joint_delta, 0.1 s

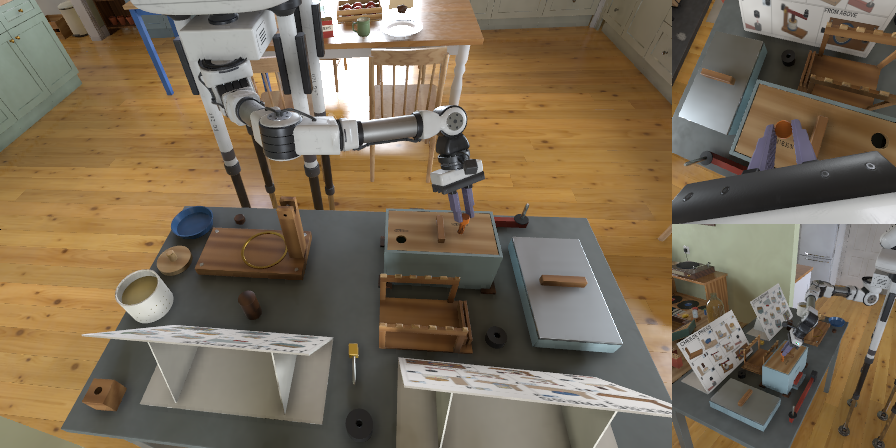R joints -32 99 -96 78 -109 81 82, 532 630 201, 43 26 -86, 51 -86 0, 22. Torso joints 674. Base. Camera 1161 455 848, -66 -15 -74, -13 99 -8

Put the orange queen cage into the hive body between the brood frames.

R499476480505478480516492 B500500500
